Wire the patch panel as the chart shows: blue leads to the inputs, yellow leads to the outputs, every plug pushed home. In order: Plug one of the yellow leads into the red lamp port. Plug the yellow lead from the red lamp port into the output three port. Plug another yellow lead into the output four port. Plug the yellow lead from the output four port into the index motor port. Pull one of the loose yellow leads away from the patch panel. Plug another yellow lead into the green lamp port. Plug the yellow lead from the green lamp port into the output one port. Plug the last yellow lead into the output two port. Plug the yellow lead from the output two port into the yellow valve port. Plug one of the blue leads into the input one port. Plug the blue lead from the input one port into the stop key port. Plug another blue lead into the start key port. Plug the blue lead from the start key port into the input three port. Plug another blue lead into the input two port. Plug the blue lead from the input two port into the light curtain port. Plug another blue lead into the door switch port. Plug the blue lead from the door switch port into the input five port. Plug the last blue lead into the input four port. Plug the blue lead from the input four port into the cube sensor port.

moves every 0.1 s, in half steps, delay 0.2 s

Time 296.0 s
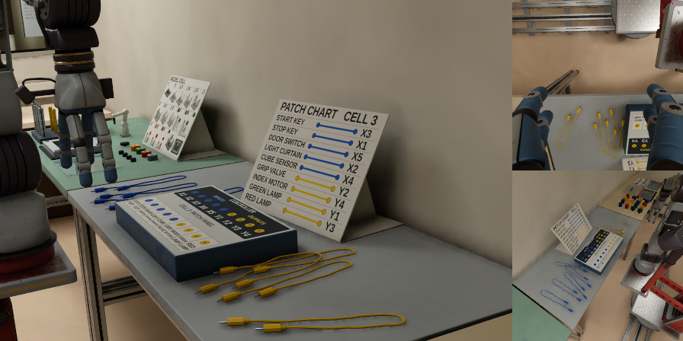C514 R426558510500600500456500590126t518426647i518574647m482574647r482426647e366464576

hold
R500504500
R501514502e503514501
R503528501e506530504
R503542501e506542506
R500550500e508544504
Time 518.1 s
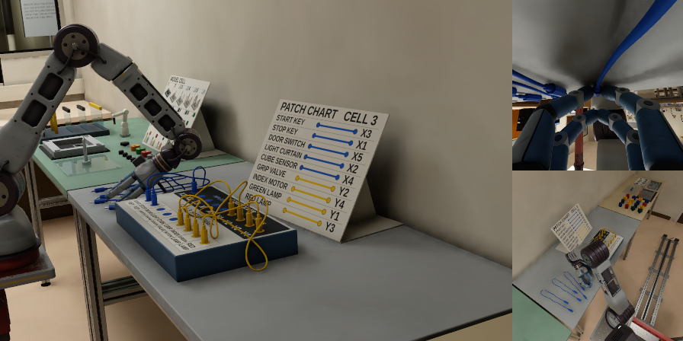C514 R392621693417555493508498400008t518488646i518512646m482505646r482493646e381518685

R496432499503498478500
R494412500505498469500
R494400500505498463500
R493394498506498460500
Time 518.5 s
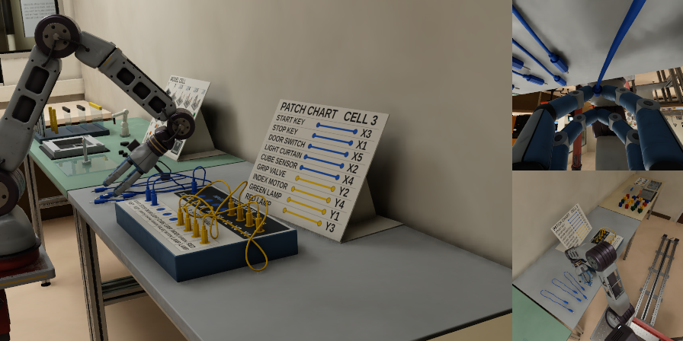C514 R392611692424564493509499400008t518488646i518512646m482505646r482493646e371512684

R500398494506498460500
R522408482507498462500
R543424469505498463500
R563448456505498463500
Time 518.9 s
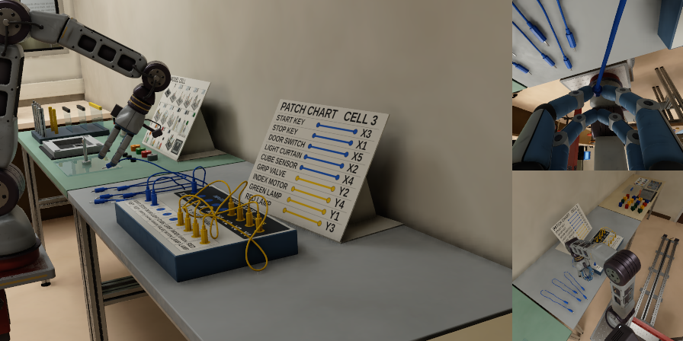C514 R392590692446584495510501401008t518488646i518512646m482505646r482493646e344502679

R574468450504496461500
R584486447504496461500
R586496447506498460500
R587502444506498460500
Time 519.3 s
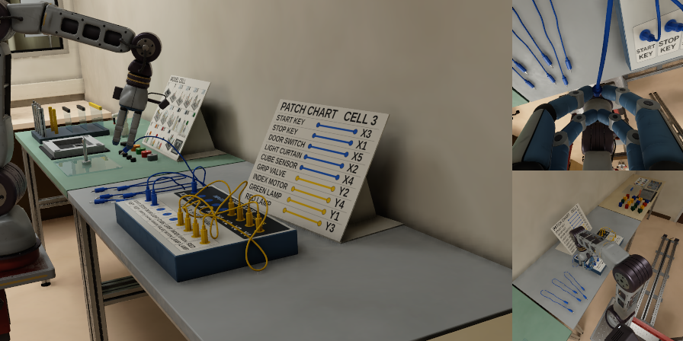C514 R406580683470595498513501401008t518488646i518512646m482505646r482493646e334500676

R585504445503496459500
R586504447503496459500
R588506446506498460500
R589506445506498460500
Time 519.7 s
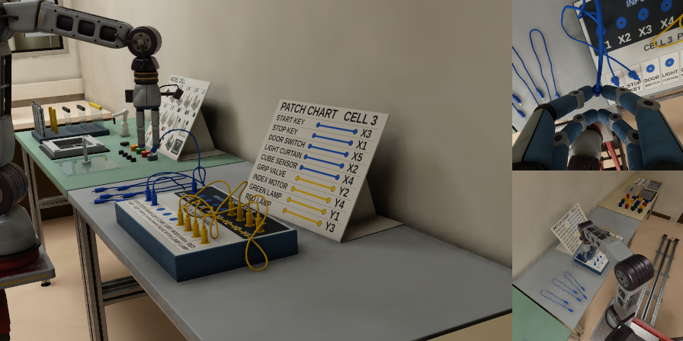C514 R425580672498600501515501401008t518488646i518512646m482505646r482493646e334500675

R588508446505498458500
R586518449505498458500
R582534450505498458500
R567562461505496458500
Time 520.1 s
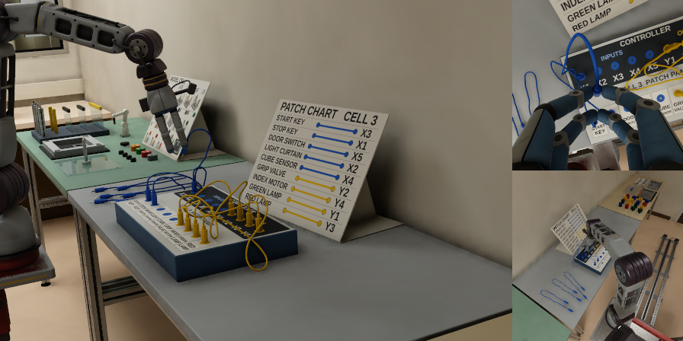C514 R444581661526596506517502401008t518488646i518512646m482505646r482493646e337500673

R546586472504498461500
R524588484501500472500
R510574491501500483500
R501552497
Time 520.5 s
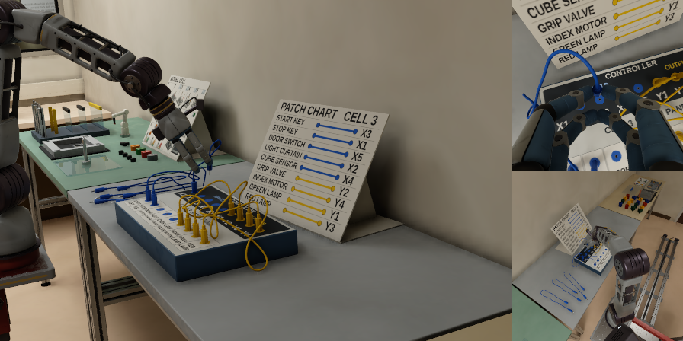C514 R457594653550586510519500402008t518488646i518512646m482505646r482493646e342501670

R498534501
R499516503
R500506500
hold
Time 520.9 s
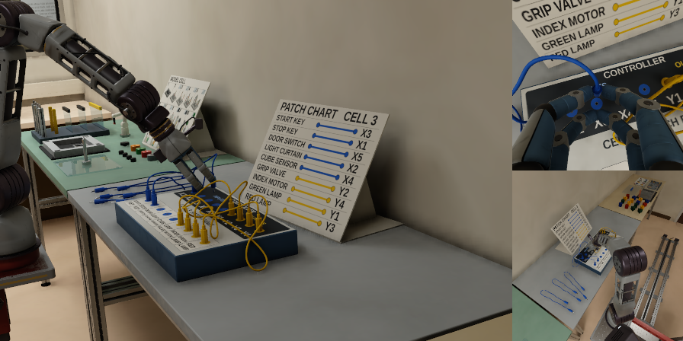C514 R458603653555583510519500402008t518488646i518512646m482505646r482493646e346502668

hold
R492504501498500501500
R485506501495500504500
R484506501495500504500
R487506500495500504500
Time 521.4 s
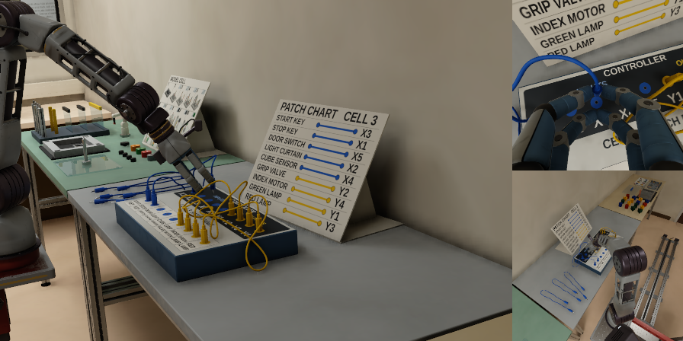C514 R457604653554583509519499402008t518488646i518512646m482505646r482493646e346502668

R491510499
R496512499
R498514501
R500512500
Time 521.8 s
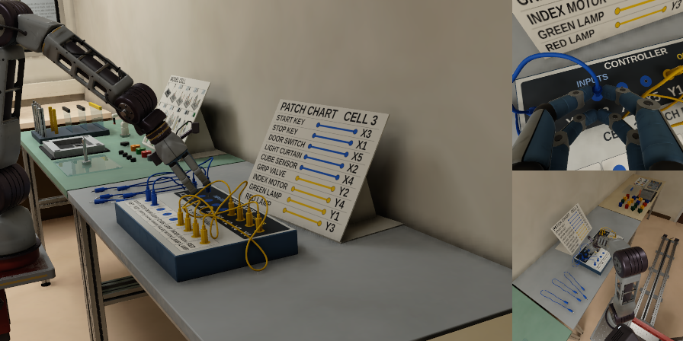C514 R455606653552585507519496402008t518488646i518512646m482505646r482493646e345502669

R500512500
R500510500
R500508500
R500508500
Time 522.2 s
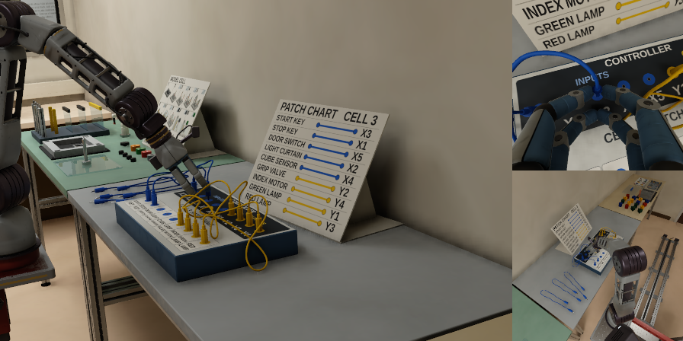C514 R455608653552585507519496402008t518488646i518512646m482505646r482493646e346502668

hold
hold
hold
R502500499501500504500t500506498i500491497m500492496r500508497
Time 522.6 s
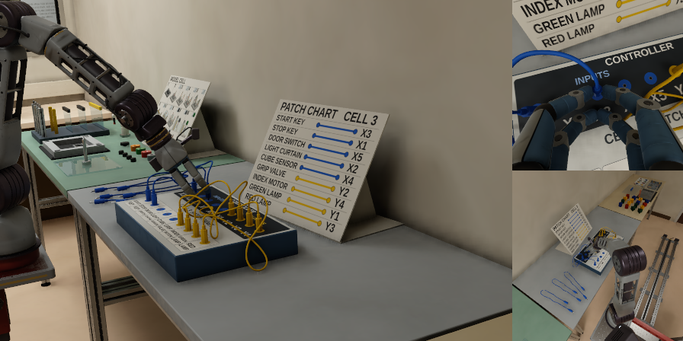C514 R455609653553585507519496402008t518488646i518512646m482505646r482494646e346502668

R502498499501498508500t500502500i500496499m500499499r500501499
R502494499501498508500t500498500i500501500m500507500r500495500
R502490499502498508500t500497501i500502501m500509501r500492501
R502484499502498508500
R501482497502498508500i500501500
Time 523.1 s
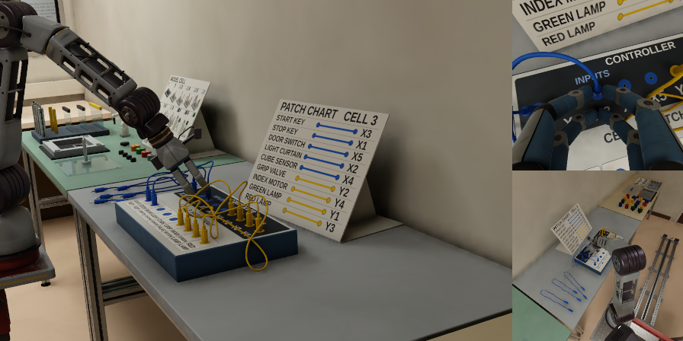C514 R455609653549587508520497402010t518487646i518513646m482507646r482492646e347503668

R501486497502500506500m500502500
hold
hold
hold
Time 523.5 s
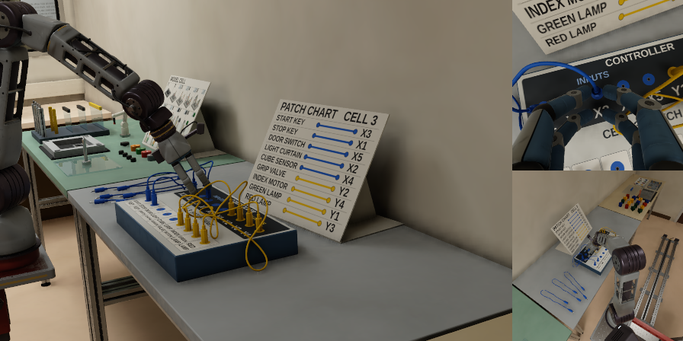C514 R455605652545589510521500402014t518485647i518514646m482514647r482486647e348503668

R501498504t500505500i500497500m500496500r500504500
R503498503t500506500i500495500m500495500r500505500
Rt500506500m500495500r500506500
Rt500506500i500495500m500495500r500506500
R501502502t500501500i500500499m500495500r500506500
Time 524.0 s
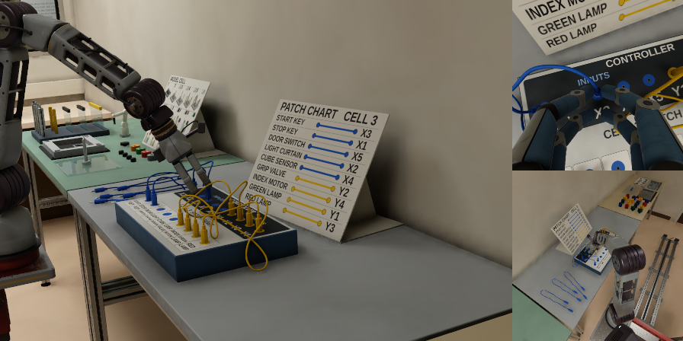C514 R455605653544589510521500402006t518490647i518512647m482511647r482489647e348503668

Rt500502499i500498500m500497500r500502500
R500504500t500507497i500491497m500494497r500507497
R499506498t500512495i500484494m500487493r500513493
R497510499t500515493i500479490m500482490r500518490
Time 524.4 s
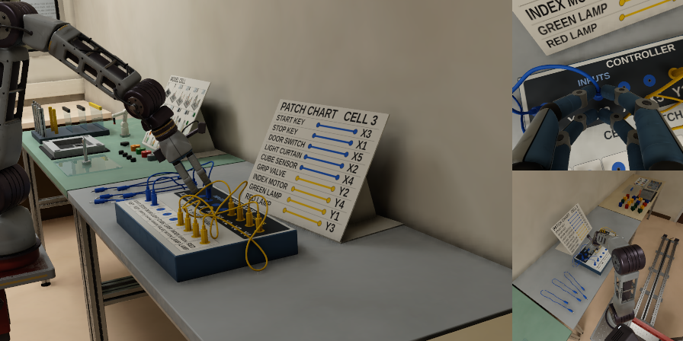C514 R455605653545589510521500402004t518492647i518511647m482507647r482494647e348503668

R497514499
R497518499i500480491m500484492
R497522499
R498526501
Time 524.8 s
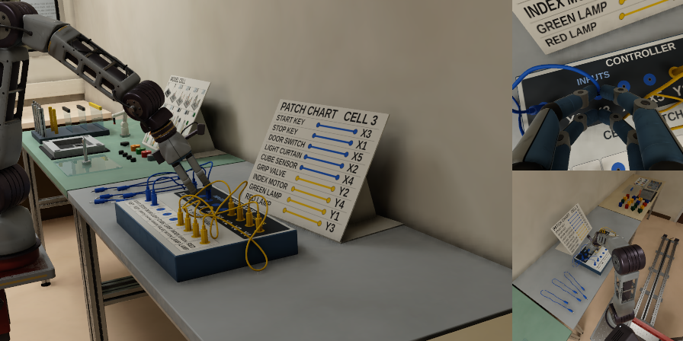C514 R455606652545589510521500402001t519493647i518510647m482506646r482495646e348503668

R500528500
R500522500
R500520500
hold
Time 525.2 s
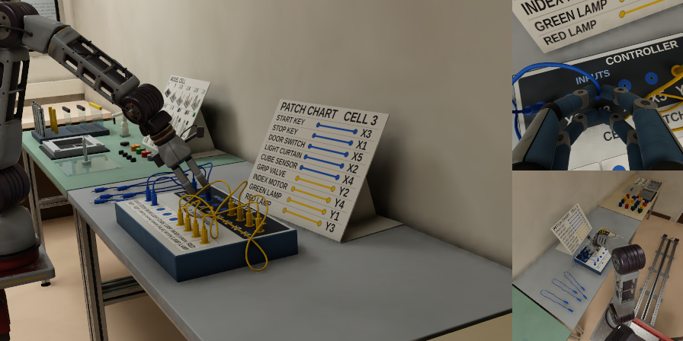C514 R455608652546588510521500402001t519493646i518510646m482506646r482495646e349503667

hold
R500514500t499511495i500483493m500486493r500514493
R500510500t499503498i500492497m500496497r500504497
R500506500t499494500i500503500m500507500r500492500
R501502502t500491500i500507500m500511501r500489501
R503500501t500491500i500508500r500490501
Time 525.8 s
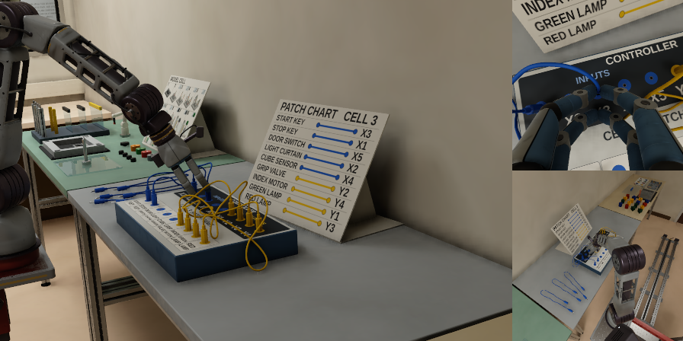C514 R455608652546588510521500402002t519492646i518510646m482506646r482495646e348503667

R502496499i500507501
R497488499t500498500i500502500
R496474499t500501500
R495456497498500507500i500499500
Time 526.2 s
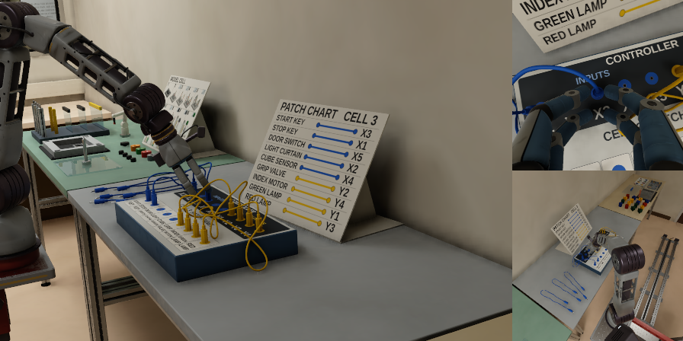C514 R455607652544589510521500402020t519482646i518518647m482516646r482484646e348503668

R491438499496500514500
R481422506495500523500
R468416517494500532500
R452430535493500538500
